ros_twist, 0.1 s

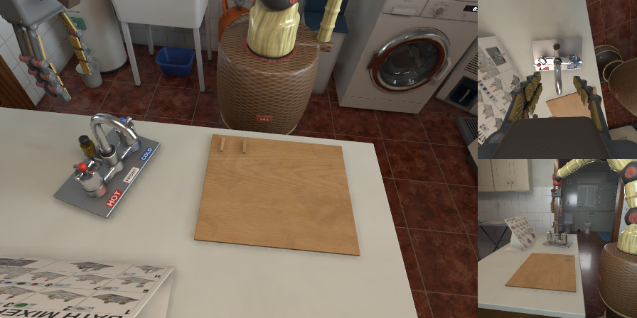R 511 -415 323, 0 0 -100, -95 33 0, 70. Camera 952 -96 686, -60 1 -80, -5 100 5

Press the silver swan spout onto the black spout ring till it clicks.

finished: true
